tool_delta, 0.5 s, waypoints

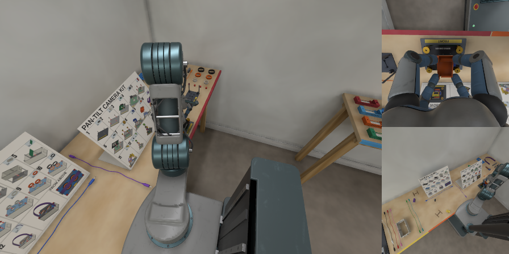R -65 644 595, 2 100 0, -90 2 -43, 51, tips 0 -35 157, 35 0 157, 0 35 157, -35 0 157. Base. Head -74 50. Camera 749, 0 77 64, 100 0 0

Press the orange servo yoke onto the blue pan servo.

R500499505500500500483t500531484i452499469m501453469r546499470 B500500500
